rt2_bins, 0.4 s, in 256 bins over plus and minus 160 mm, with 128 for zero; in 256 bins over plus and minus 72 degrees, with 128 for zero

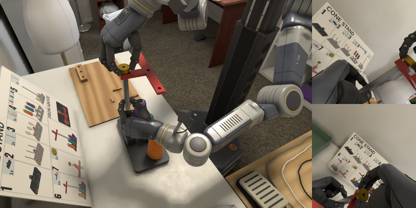R 642 65 353, 0 0 -100, 98 -19 0, 22, tips 15 26 124, 24 61 125, 6 64 125, -10 40 62, -21 39 57. L 642 68 230, -26 -97 0, -97 26 0, 1, tips 16 -36 125, 16 -58 125, 7 -45 63, -10 -43 56, -22 -42 51. Base. Camera 843 442 663, -44 -53 -72, -79 61 3

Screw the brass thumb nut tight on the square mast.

0 128 127 128 128 127 114 189 127 118 130 129 134 129 128 135 131 128 128 130 128 128 128 128 128 128 128 128 128 255 128 128 128 128 128 128 128 128 128 128 128 128 128 128 128 128 128 128
